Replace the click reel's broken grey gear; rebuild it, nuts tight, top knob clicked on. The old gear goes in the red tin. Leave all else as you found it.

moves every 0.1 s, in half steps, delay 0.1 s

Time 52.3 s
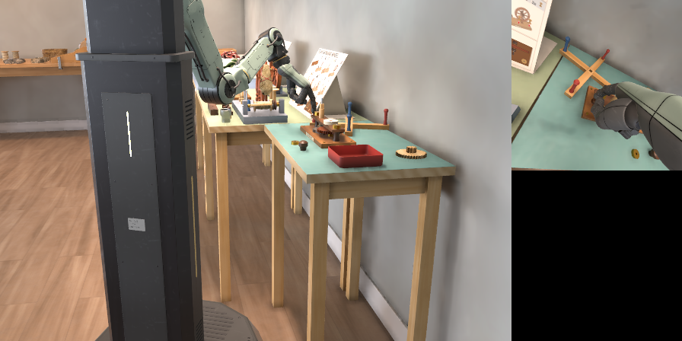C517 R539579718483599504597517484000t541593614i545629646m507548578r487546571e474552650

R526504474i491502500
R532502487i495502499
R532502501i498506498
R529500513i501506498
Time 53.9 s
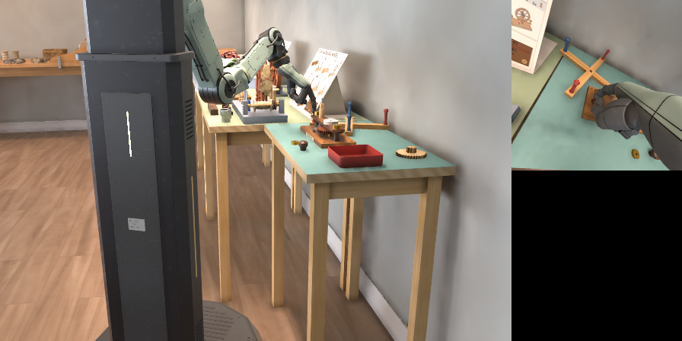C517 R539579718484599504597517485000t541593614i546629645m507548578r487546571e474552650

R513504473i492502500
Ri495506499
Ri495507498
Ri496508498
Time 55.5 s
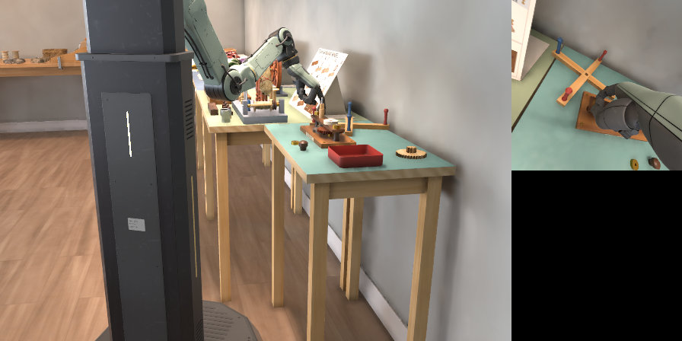C517 R547579719483598503597518481000t541593614i538636643m507548578r487546571e480548653

R471500508
R470500496i498495502
R473500485i498496502
R483502476i497498501
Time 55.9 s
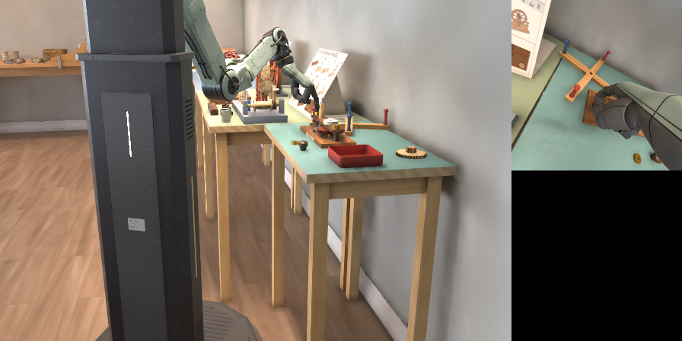C517 R541579721483599503597517482000t541593614i540630646m507548578r487546571e476550653

R492502471i497500500
R504502470i497503499
R513500471i498504499
R518500474
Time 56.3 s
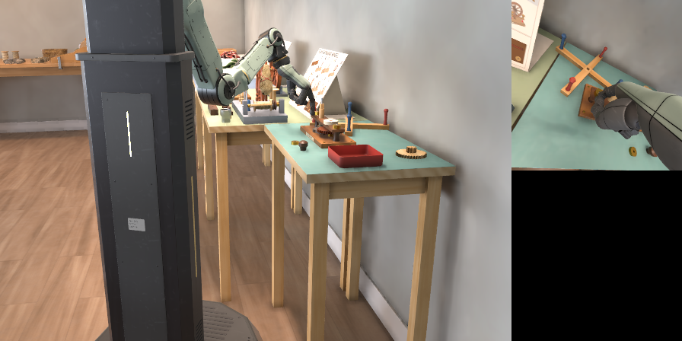C517 R539580716483598503597517482000t541593614i537626647m507548578r487546571e475552649

R516498477i500506498
R508490485i500503499
R503482495i501501499
R500478500
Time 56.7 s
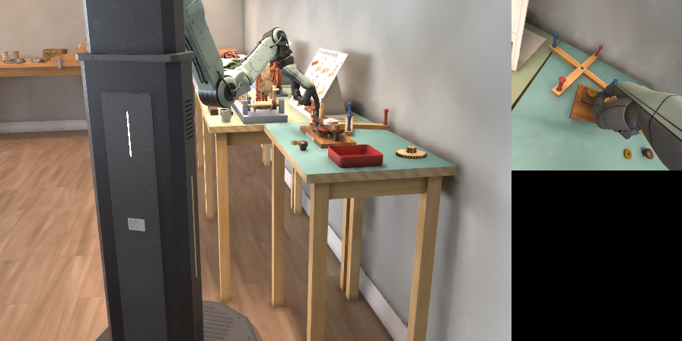C517 R542579711483598504597518482000t541593614i536632645m507548578r487546571e475553647

R498478501
R495480504
R489486505
R487490506
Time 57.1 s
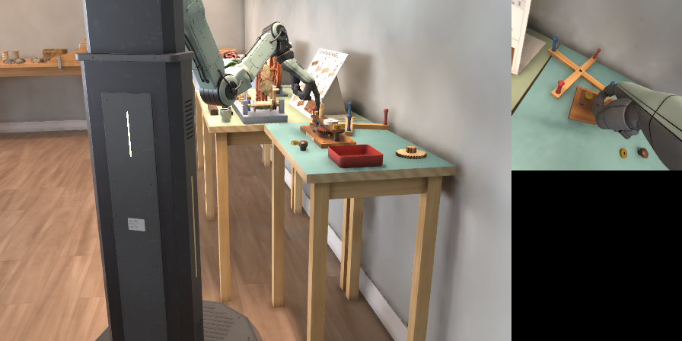C517 R542574711483598503597517482000t541593614i537632645m507548578r487546571e476552649

R489492505
hold
hold
hold
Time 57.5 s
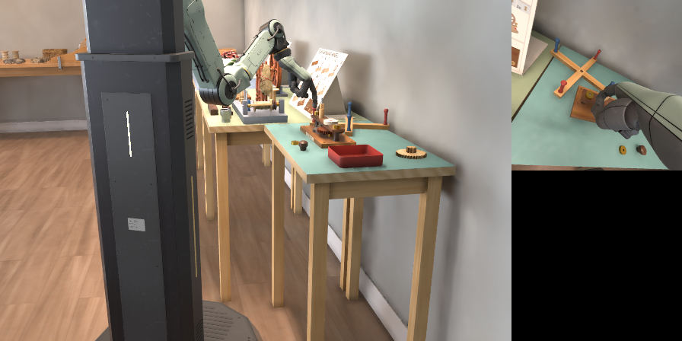C517 R539572712483598503597517482000t541593614i537632645m507548578r487546571e476551650

R488500489
R479500477
R473502464
R478502452
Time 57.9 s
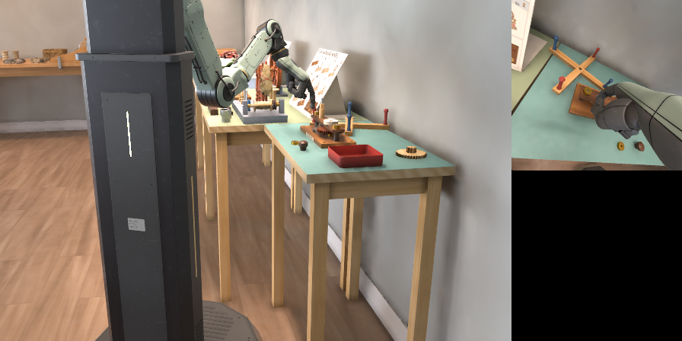C517 R537572709483598503597517482000t541593614i537632645m507548578r487546571e474553648

R499504440
R526504432
R544502423
R551502417
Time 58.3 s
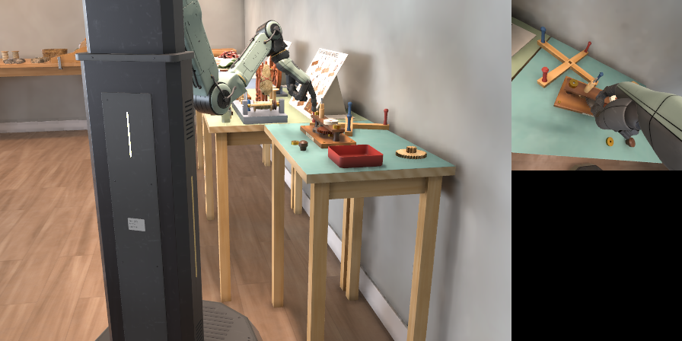C517 R540573693483598504597518482000t541593614i537632645m507548578r487546571e472557637

R552504414
R553504416
R550502421
R542504430
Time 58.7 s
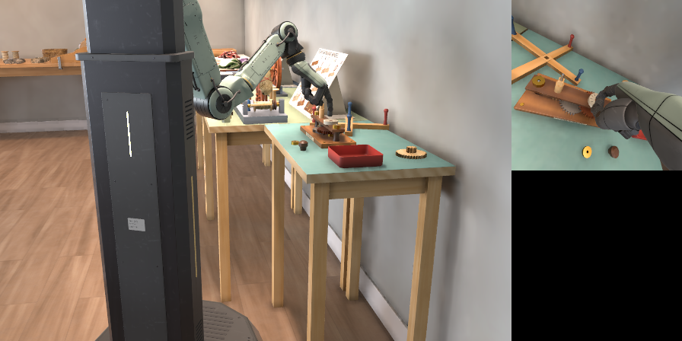C517 R551574674482598504597518482000t541593614i537632645m507548578r487546571e474559629

R531512447
R520520467
R510524485
R503524495
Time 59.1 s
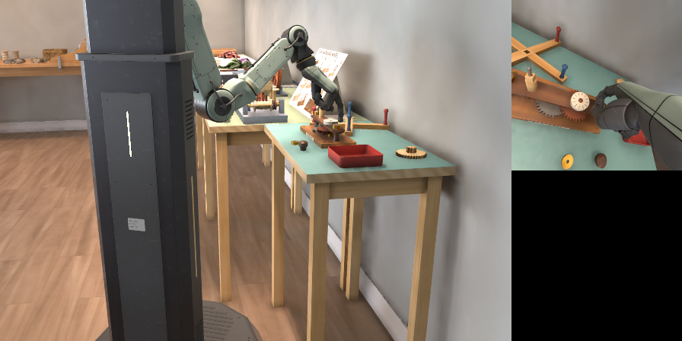C517 R556578666482598504597518482000t541593614i537632645m507548578r487546571e474560625

R500516500
hold
hold
hold
R481500499
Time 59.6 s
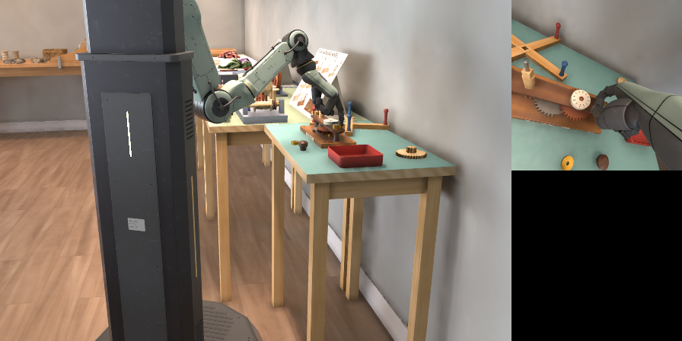C517 R556580666483598503597518482000t541593614i537632645m507548578r487546571e473560625

R463500496
R463500488
R471500479
R483500471i497499501
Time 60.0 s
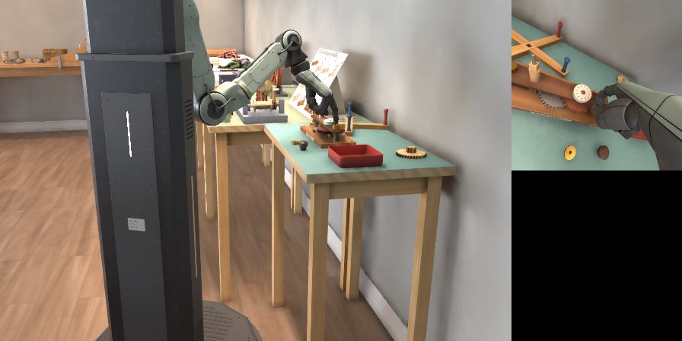C517 R550580665483599503597517483000t541593614i540632645m507548578r487546571e467562622

R492500467
R505500465i496501500
R516502468i496505499
R525502480i496506498
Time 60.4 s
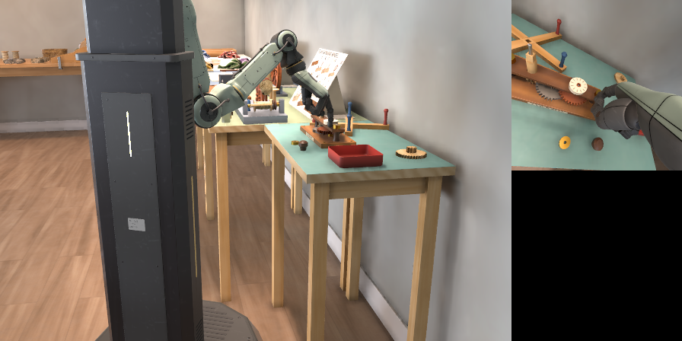C517 R549579659483599503597517483000t541593614i538625647m507548578r487546571e466562619

R533502491i495508498
R534500503
R529500514i500508497
R519500524i501506497
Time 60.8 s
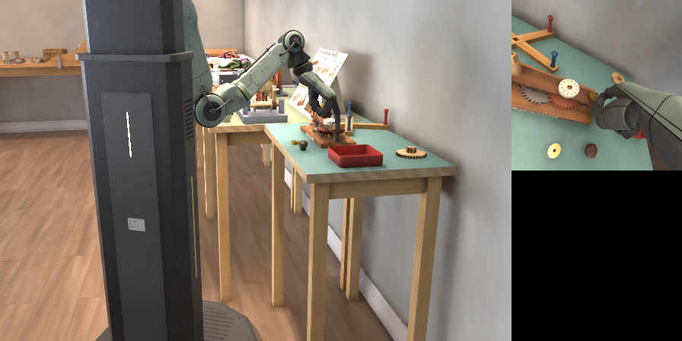C517 R555580657483598503597518482000t541593614i532631646m507548578r487546571e470561621

R510500528i501506497
R498498528i502502499
R486498525i504498501
R478500517i502496502
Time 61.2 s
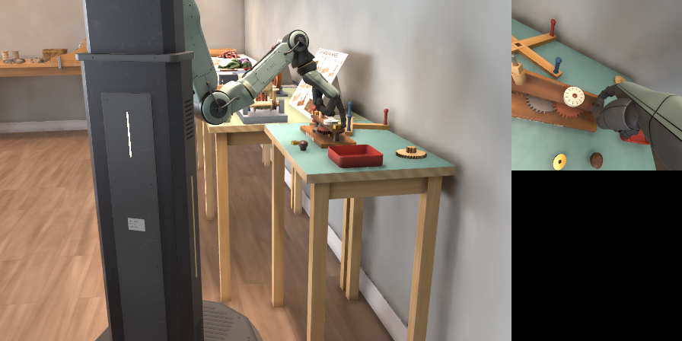C517 R556579663483598503597517482000t541593614i534639642m507548578r487546571e472560624

R471500508i503495502
R470500496i501494503
R471502486i499493503
R478500475i496491504
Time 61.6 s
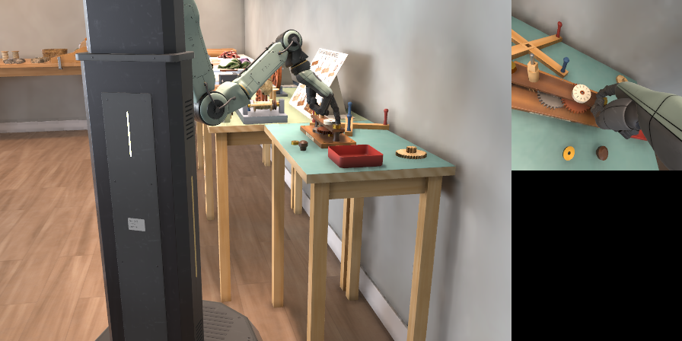C517 R550579665483599503597517483000t541593614i542637643m507548578r487546571e468562622

R489500468i496491503
R504502463i493494502
R515504466i493499500
R523502479i495502499
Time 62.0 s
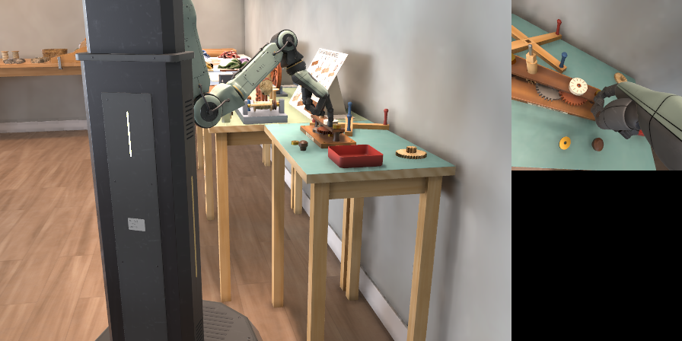C517 R548579659483599503597517483000t541593614i539625647m507548578r487546571e465562620

R528500490i497503499
R530500504
R529500513i501505499
R521500523i502506498
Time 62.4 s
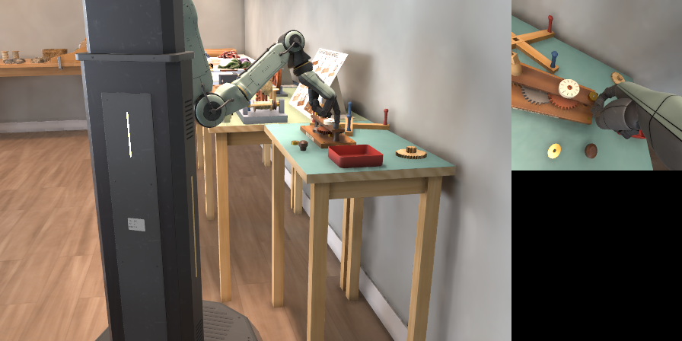C517 R554579657483598503597518482000t541593614i531622648m507548578r487546571e470561621

R511500532i505507498
R497500534i506506498
R484500532i506503499
R475500522i504500500
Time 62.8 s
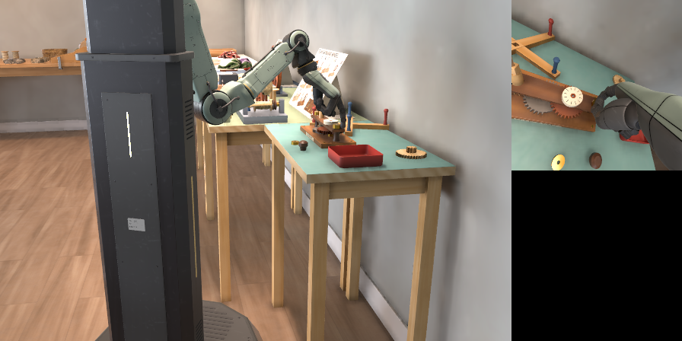C517 R557580662483598503597518481000t541593614i534635644m507548578r487546571e472560623

R469500509i503498501
R470500496
R473500487i499496502
R481500476
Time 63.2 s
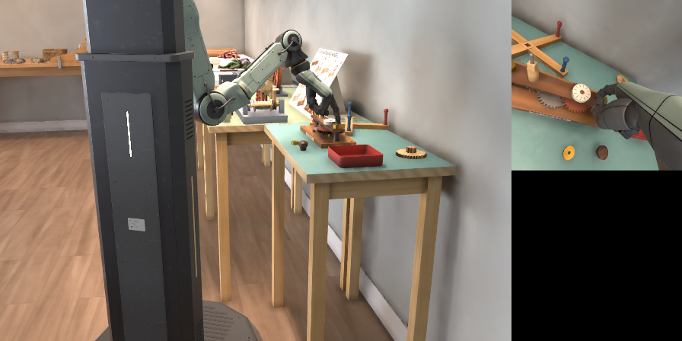C517 R550579664483599503597517482000t541593614i543639642m507548578r487546571e468562622

R489500468i497495503
R500500465i492494503
R513502465i488496503
R524504468i486500501
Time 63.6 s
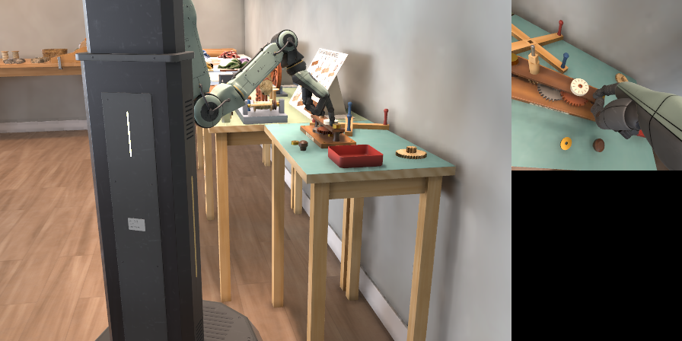C517 R548579661483599503597517485000t541593614i548629645m507548578r487546571e466562620

R533506478i489507498
R535500500498506501500i495506498
R529502514i499505498
R517500524i500505498
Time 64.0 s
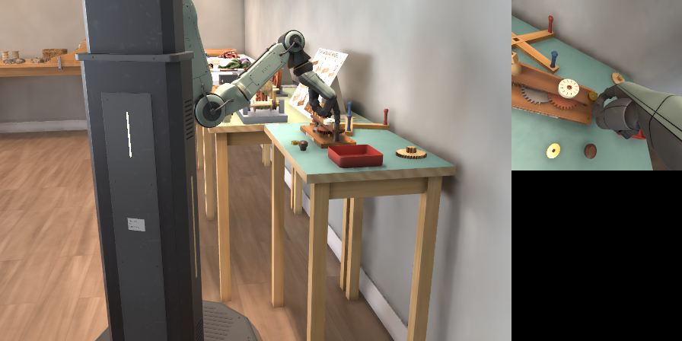C517 R555580657483598503597517482000t541593614i531627647m507548578r487546571e470561621

R508500529
R497500532i503506498
R486500531i504502499
R477500521i505498501
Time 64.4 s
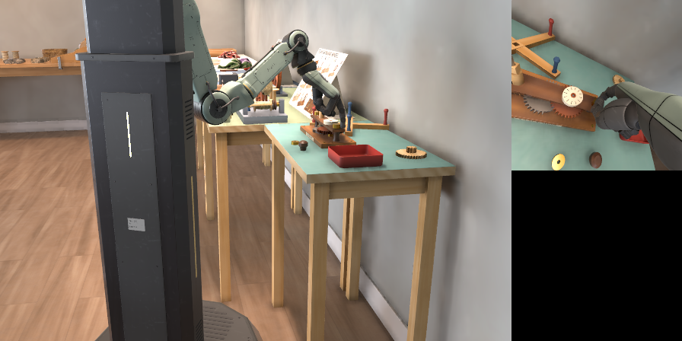C517 R556580663483599503597517481000t541593614i531638643m507548578r487546571e472561624

R470500511i504496502
R468500497i504492503
R469500486i502489504
R476500476i498488505
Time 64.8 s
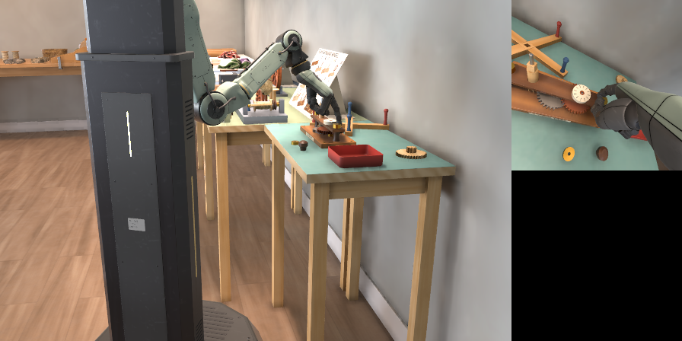C517 R551579665483599503597517482000t541593614i542639642m507548578r487546571e468562622

R486500467i498494503
R502502464i496495502
R511504468i494500501
R513502480i495503500
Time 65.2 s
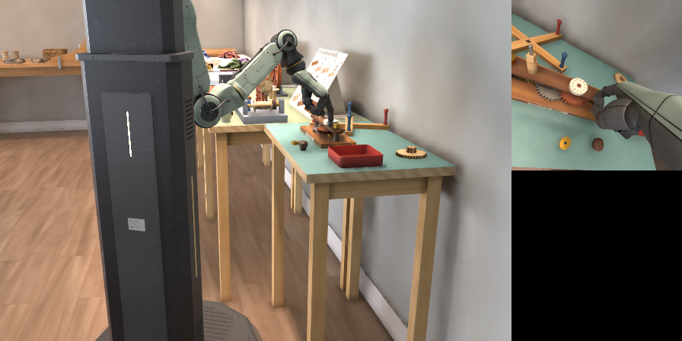C517 R548579660484599503597517484000t541593614i543624647m507548578r487546571e465562620

Ri496505499
Ri496506499
Ri496507498
R504500499i497507498
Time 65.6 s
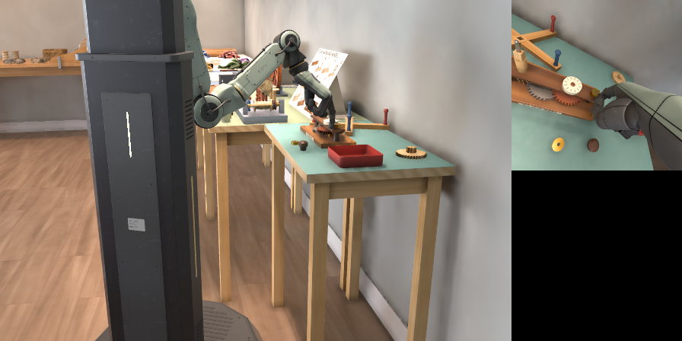C517 R550579657483599503597517482000t541593614i536624648m507548578r487546571e466562619

R515500496i498507497
R524500495i501505498
R526500503i502505498
R525500514i502506497
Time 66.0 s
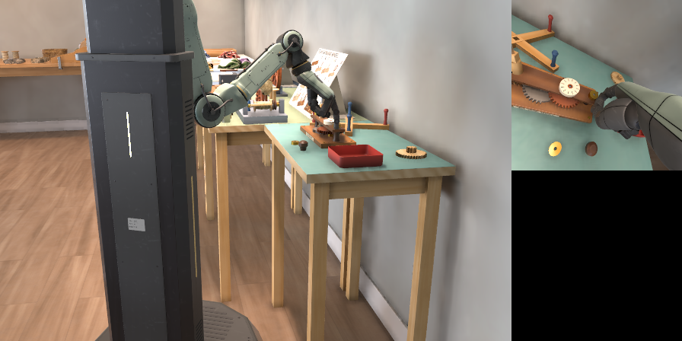C517 R553580656483598503597517481000t541593614i533631646m507548578r487546571e469562621

R519500522i503504498
R510500526i503502499
R496500528i503498501
R484500525i501496502
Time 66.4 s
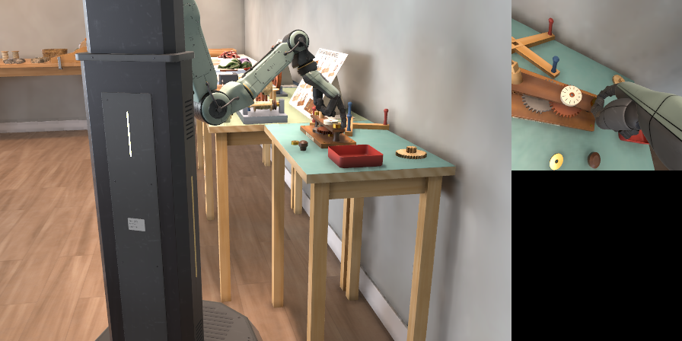C517 R557580661483598503597518481000t541593614i536636643m507548578r487546571e472561623

R478500517
R473500508i499495502
R470500496
R471500486i497493503
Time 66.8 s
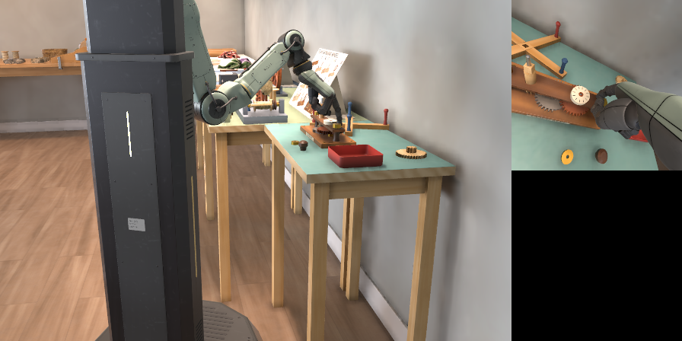C517 R553579665483599503597517482000t541593614i539637643m507548578r487546571e470561623

R478500475i496494502
R491500467
R505502467i496501500
R514502471
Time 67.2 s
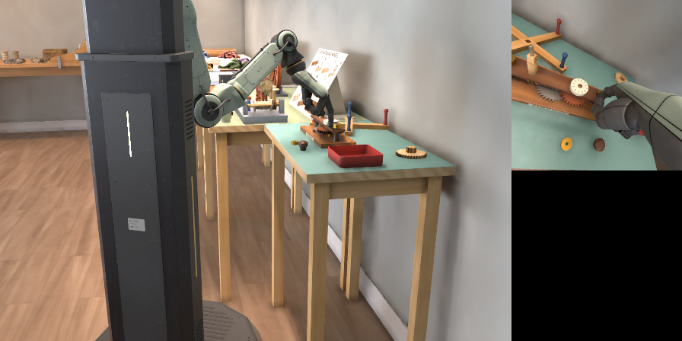C517 R548579660483599503597517482000t541593614i536626647m507548578r487546571e466562620

R518500474
R515498479i501505498
R507490488i502504498
R502482493i502503499
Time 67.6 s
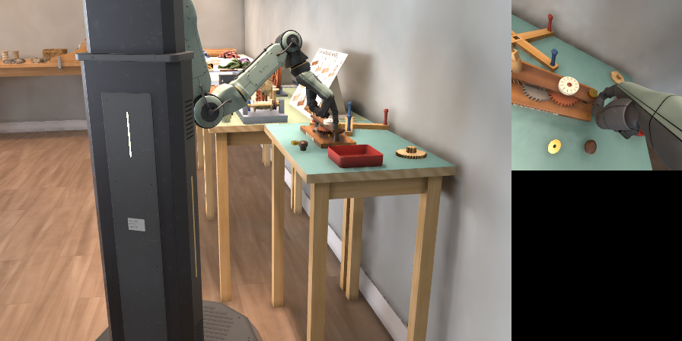C517 R552579655483598503597517482000t541593614i535630646m507548578r487546571e467562619

R500478500
R499478502
R493480504
R489486505
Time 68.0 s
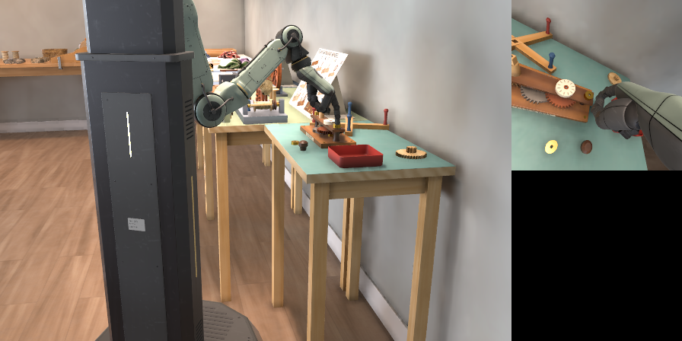C517 R551574655483599503597517482000t541593614i537632645m507548578r487546571e469562620

R487490504
R490494503
R494496502
hold
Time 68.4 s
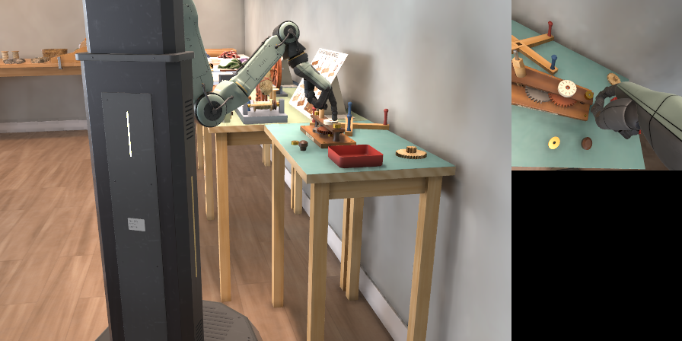C517 R549573655483599503597517482000t541593614i537632645m507548578r487546571e468562620

R500500500
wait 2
Rt500498502i499500500
Rt499481519i495498501m500500502
Rt493450535i489496503m501502506r500501502
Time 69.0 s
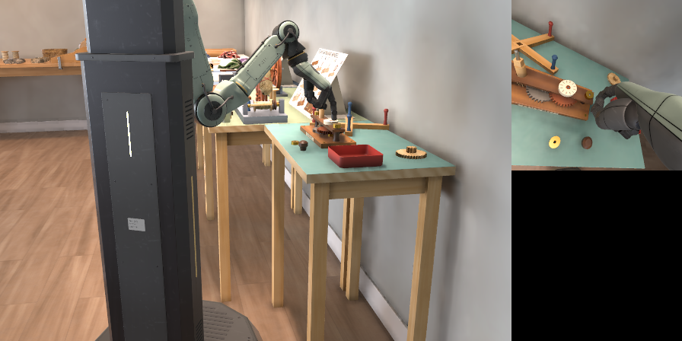C517 R549572655483599503597517482000t541589619i535632645m507548578r487546571e469562621

Rt484420533i487494503m501501507r500501505
Rt483416515i489494502m501503509r500501506
Rt485441500i493496501r500502505
Rt492470495m500503504r500502504
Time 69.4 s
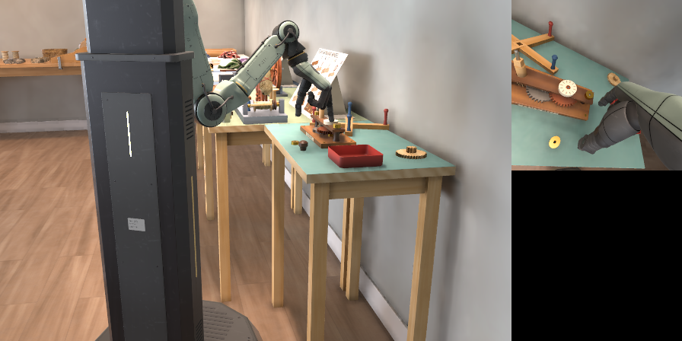C517 R549572655483599503597517482063t526505652i522624649m508550587r487547577e469562621

hold
hold
R507500508499496498500t499507501i500497501
R513502515499492496500t499511501i500493502
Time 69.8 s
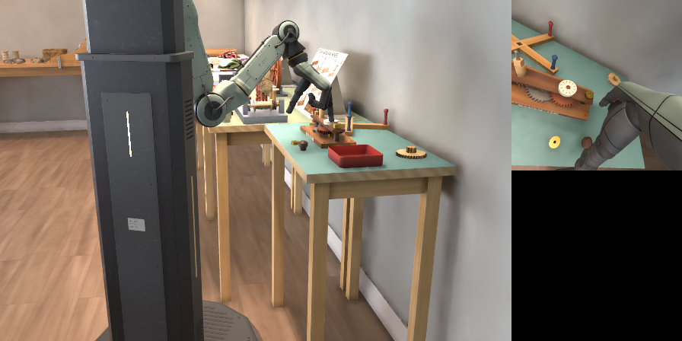C517 R549572656483599503597517482082t520487647i520625648m508553589r487548580e469562621

R516502518499492496500t500513501i500490502
R516502520501492496500t500511500i500490501
R516502520501492496500t500511500i500490500
R516502520501492496500t500510499i500491499
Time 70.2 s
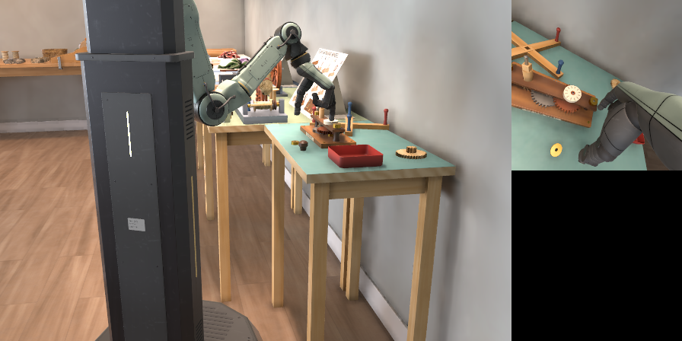C517 R553573660486599501598514489058t520505649i520611651m508553589r487548580e470561622

R516504520501492496500t500510494i500491499
R516504518500490494500t501511486i500490494
R516504518500490494500t501509485i500490489
R516504518501492496500i500495492
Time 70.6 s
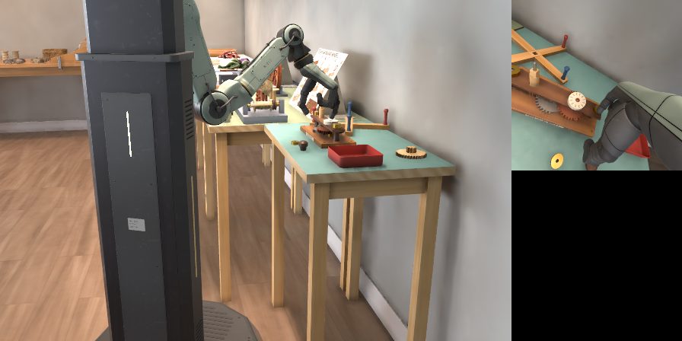C517 R557574665490599500599510496036t521519636i520597644m508553589r487548580e471561623

R516504518501492496500i501497492
R516506518501492496500t498500499i501497493
R516506520501492496500t500500499
R516506518501492496500
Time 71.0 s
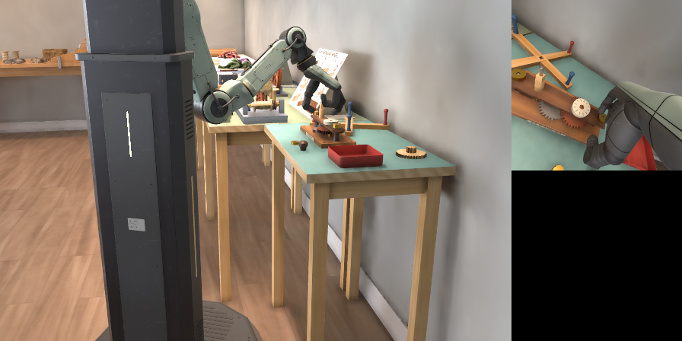C517 R561575669493600500600507502032t520521632i521592634m508553589r487548580e473560624

R516506518501492496500
R516506518500492494500
R514506519500492494500
R514506519501492496500
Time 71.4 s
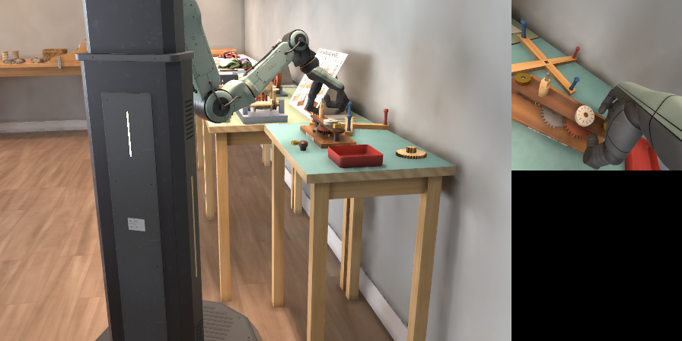C517 R564576673496600499600504508032t521521632i521592634m508553589r487548580e473560625

R516508518501492496500
R515510516501492496500
R513512515501492496500
R510516512501494498500
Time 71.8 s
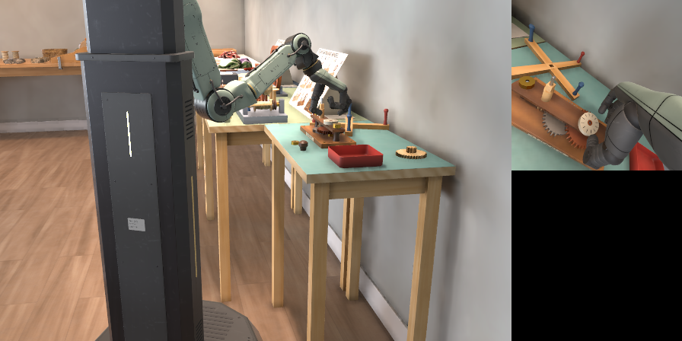C517 R568579677499600499599501515032t521521632i521592634m508553589r487548580e474559626

R506522507
R503524503
R500524500
R500520500
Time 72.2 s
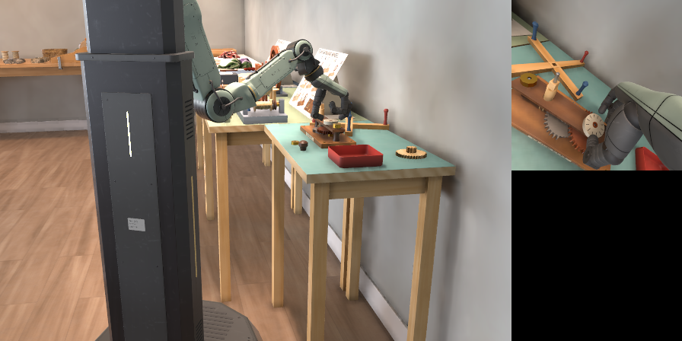C517 R569584678499600500599501516032t521521632i521592634m508553589r487548580e474560626

R499512498
hold
hold
R500500500
Rt501501497i501498497
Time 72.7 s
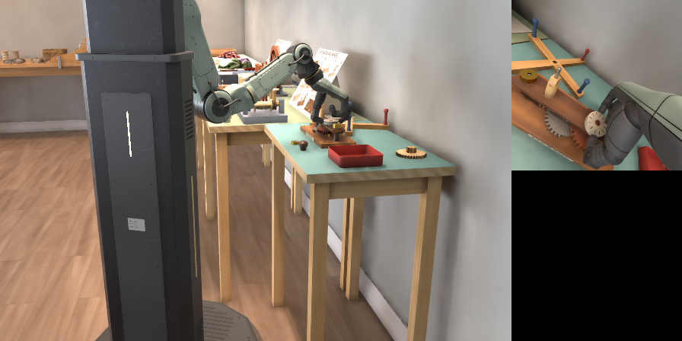C517 R569585678499600500599501516032t521521632i521592634m508553589r487548580e473560625

R500502500t501505497i501495497
hold
R500502500t500500501i500501500
R500502500t500500501i500498499m500500499r500500499
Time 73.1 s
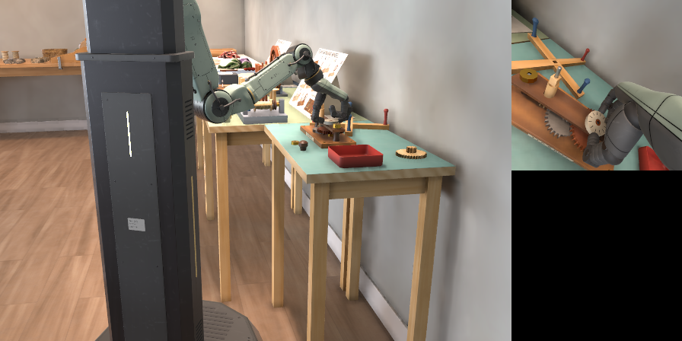C517 R569586678499600500599501516028t522524629i522590631m508553589r487548580e473560625

R500504500t500503501i501496499m500500496r500500496
hold
Rt501505498i501496499m500500496r500500496
R498502501m500500496r500500497
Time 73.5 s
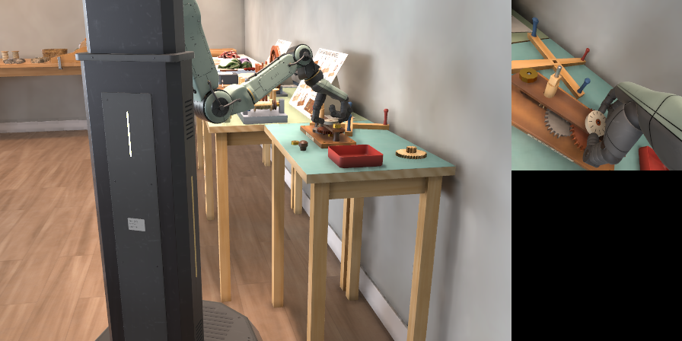C517 R569586678499600500599501516028t521524630i522589630m508553586r487548576e473560625

Ri500496499m500500496r500500497
Rm500500496r500500497
Rt500503499m500500496r500501497
hold
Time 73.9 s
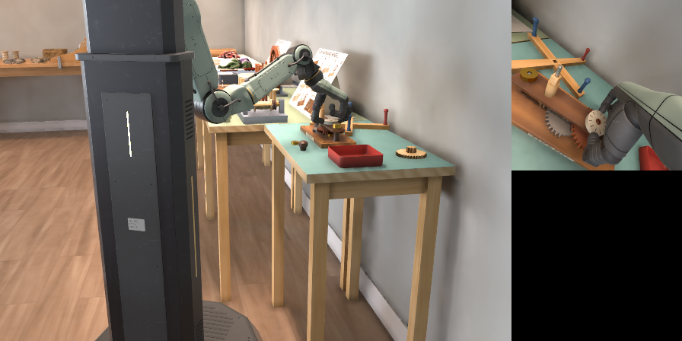C517 R569586678499600500599501516027t522524629i522589630m508553580r487549572e473560625

Rm500500497r500501497
hold
Rm500501498r500501498
hold
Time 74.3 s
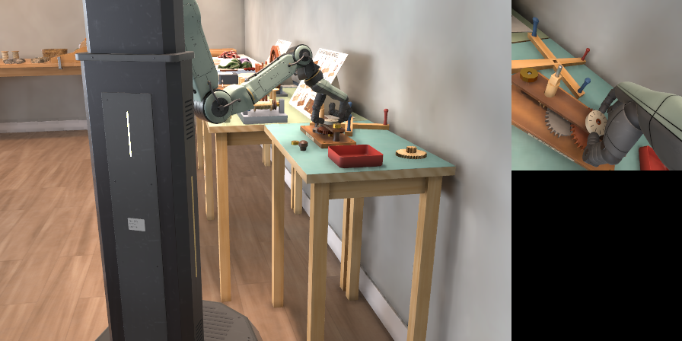C517 R569586678499600500599501516028t522524629i522589630m508554576r487551568e473560625

Rm500501499r500502499
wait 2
R500498500
R500494500
R500488500
R500486500
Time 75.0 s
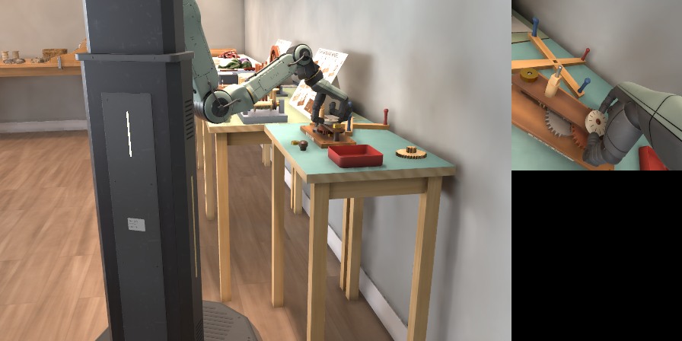C517 R569586678499600500599501516028t522524629i522589630m508554576r487552568e473560625

R500484500
R502484501
R509482504
R521482507
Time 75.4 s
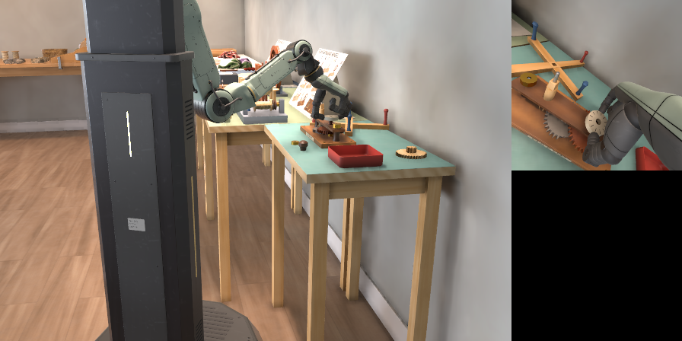C517 R569582678500600500599500516028t522524629i522589630m508554576r487552568e474560626

R541488513
R561498518
R569504522
R564506521
